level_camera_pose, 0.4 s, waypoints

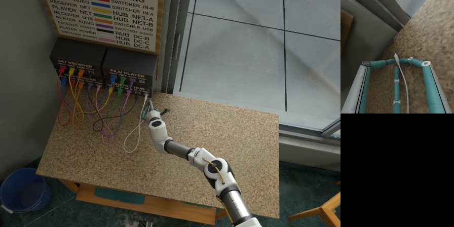R 3 1405 729, -15 64 75, 12 77 -63, 16, tips 0 -15 200, 13 6 199, -13 6 199. Base. Camera 1419, 8 89 44, 100 -8 0
R501851432485564575512577437016t500500500i500500500m500500500 B500500500

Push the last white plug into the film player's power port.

R501852432485564575512577437014t500501500i493498499m507498499
